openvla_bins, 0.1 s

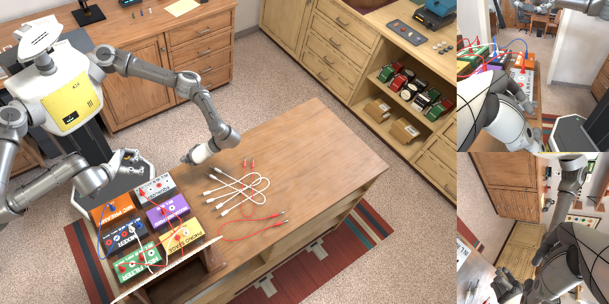R -324 45 1202, 78 12 61, -29 -80 53, 12, tips 16 31 123, 18 71 124, 6 47 80, -11 44 71. L -182 9 1402, -53 6 85, 63 -64 44, 13, tips 16 -30 123, 18 -71 124, 7 -47 80, -11 -43 71. Base. Camera 1288, 2 -55 -83

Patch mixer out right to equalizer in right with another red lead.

128 128 128 128 128 128 29 128 128 128 128 128 128 128 128 128 128 128 128 128 128 128 128 128 128 32 128 128 128 128 128 128 128 128 128 128 128 128 128 137 125
